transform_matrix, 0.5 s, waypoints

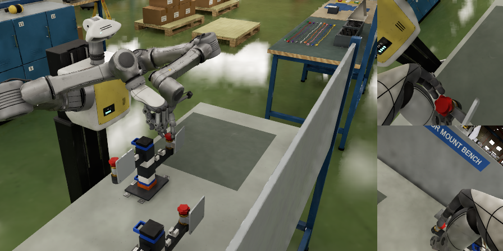R 564 -279 357, 0 0 -100, 100 0 0, 11, tips 15 32 134, 17 70 135, 7 47 80, -11 44 71. L 439 -26 158, 27 -8 -96, 92 -27 28, 46, tips 14 -20 134, 26 -82 135, 7 -82 135, -11 -44 70. Base. Camera 1157 -1096 940, -44 75 -50, 86 51 1
right matrix: -0.002 1.000 -0.005 0.564 1.000 0.002 0.000 -0.279 0.000 -0.005 -1.000 0.357; gripper: 0.011; thumb: 0.015 0.032 0.134; index: 0.017 0.070 0.135; middle: 0.007 0.047 0.080; ring: -0.011 0.044 0.071
left matrix: 0.283 0.920 0.271 0.439 0.959 -0.273 -0.077 -0.026 0.003 0.281 -0.960 0.158; gripper: 0.046; thumb: 0.014 -0.020 0.134; index: 0.026 -0.082 0.135; middle: 0.007 -0.082 0.135; ring: -0.011 -0.044 0.070
base: 0.000 0.000 0.000

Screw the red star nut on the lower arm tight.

right matrix: -0.003 1.000 -0.004 0.564 1.000 0.003 -0.002 -0.279 -0.002 -0.004 -1.000 0.356; gripper: 0.010; thumb: 0.015 0.031 0.134; index: 0.017 0.069 0.135; middle: 0.007 0.046 0.080
left matrix: -0.726 0.662 0.187 0.439 0.688 0.700 0.193 -0.026 -0.004 0.269 -0.963 0.158; gripper: 0.045; thumb: 0.013 -0.020 0.134; ring: -0.011 -0.044 0.071
